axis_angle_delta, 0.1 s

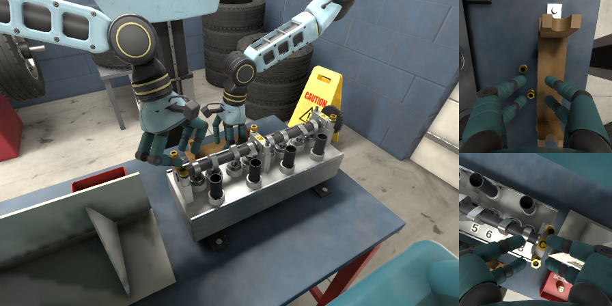R 444 -113 176, 27 12 -96, 41 -91 0, 26, tips 19 -21 109, 19 21 109, -19 21 109, -19 -21 109. L 282 65 36, 0 -17 -99, -100 -1 0, 28, tips 19 22 131, 19 -22 131, -19 -22 131, -19 24 132. Base. Camera 796 -202 509, -66 35 -66, 48 88 0

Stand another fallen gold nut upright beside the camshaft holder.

right position: 0.0 0.0 0.0; gripper: 2.6; thumb: 0.0 0.1 0.0; index: 0.0 0.0 0.0; middle: 0.0 0.0 0.0; ring: 0.0 0.0 0.0
left position: 0.0 0.0 1.3; gripper: 2.8; thumb: 0.0 0.0 0.0; index: 0.0 0.0 0.0; middle: 0.0 0.0 0.0; ring: 0.0 0.0 -0.1
base: 0.0 0.0 0.0
